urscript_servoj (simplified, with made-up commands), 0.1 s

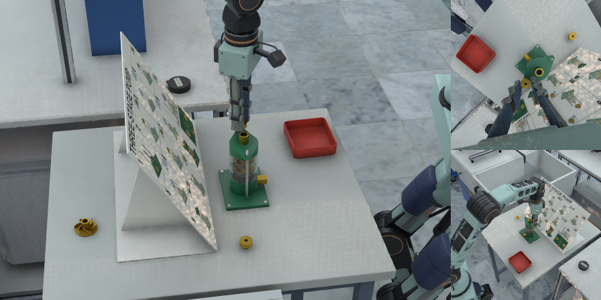R joints 5 31 32 88 -18 66 -134, 535 162 162, 0 0 -100, 27 96 0, 25. Torso joints 368. Base. Camera 462 1404 1059, 7 -78 -62, -100 -8 0
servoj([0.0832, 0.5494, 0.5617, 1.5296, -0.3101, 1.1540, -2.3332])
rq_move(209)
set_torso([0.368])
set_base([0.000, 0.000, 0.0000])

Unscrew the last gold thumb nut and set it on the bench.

servoj([0.1118, 0.5612, 0.6105, 1.5270, -0.3402, 1.1630, -2.5359])
rq_move(182)
